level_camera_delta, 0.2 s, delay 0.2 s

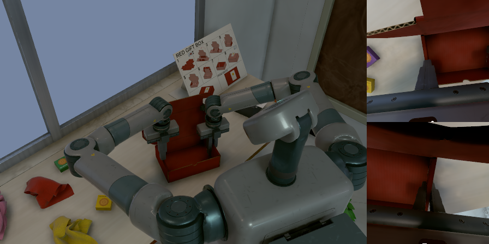R 121 1212 1110, 0 100 0, 93 0 37, 10. L -85 1148 1026, 0 100 1, 93 0 38, 0. Base. Camera 1233, 0 68 73, 100 0 0

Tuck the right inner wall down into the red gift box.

R501519500499500500496 L499509499499500500500
